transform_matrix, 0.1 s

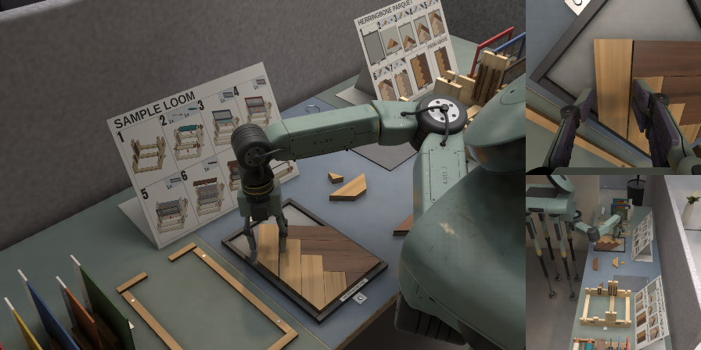R 607 -1 860, -9 -9 -99, -70 -70 13, 53. Base. Camera 16 565 1677, 58 -54 -62, -68 -73 0
matrix: 0.707 -0.701 -0.093 0.607 -0.707 -0.701 -0.090 -0.001 -0.002 0.130 -0.992 0.860; gripper: 0.053
base: 0.000 0.000 0.000

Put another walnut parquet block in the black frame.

matrix: 0.707 -0.701 -0.094 0.605 -0.707 -0.701 -0.091 -0.003 -0.002 0.131 -0.991 0.861
